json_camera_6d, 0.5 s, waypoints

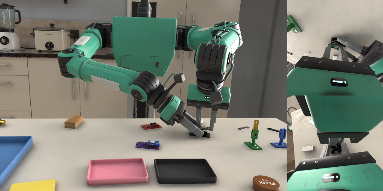R 164 103 742, 78 63 -5, -24 23 -94, 34. L 181 87 738, 3 87 48, -97 -9 23, 27. Camera 287, 3 -97 -24
{"right": {"position": [0.164, 0.103, 0.742], "rotation": [0.582, -0.745, -0.327, -0.242, 0.225, -0.944], "gripper": 0.034}, "left": {"position": [0.181, 0.087, 0.738], "rotation": [-0.250, 0.475, -0.844, -0.968, -0.095, 0.233], "gripper": 0.027}}

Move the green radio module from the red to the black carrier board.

{"right": {"position": [0.164, 0.107, 0.743], "rotation": [0.585, -0.741, -0.328, -0.242, 0.226, -0.944], "gripper": 0.000}, "left": {"position": [0.182, 0.094, 0.739], "rotation": [-0.244, 0.475, -0.846, -0.970, -0.102, 0.223], "gripper": 0.000}}
